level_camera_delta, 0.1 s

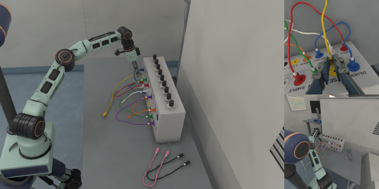R 22 942 1337, 30 95 5, -15 -1 99, 13. Base. Camera 1972, 3 64 77, 100 -5 0

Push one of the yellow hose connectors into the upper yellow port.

R504499499500500500494 B500500500
